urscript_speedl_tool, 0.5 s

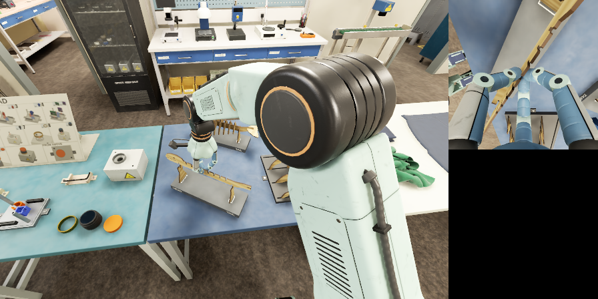R -74 536 414, -4 100 -4, 44 6 90, 2, tips 0 -11 147, 6 5 146, -6 5 146. Base. Camera 662, 0 73 69, 100 0 0

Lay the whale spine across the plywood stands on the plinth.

speedl(in_tool([-0.003, -0.004, 0.011, 0.00, 0.00, -0.02]), a=5)
rq_move(255)
set_thumb([0.000, 0.013, -0.008])
set_index([-0.017, -0.010, -0.012])
set_middle([0.018, -0.011, -0.014])
set_base([0.000, 0.000, 0.000])
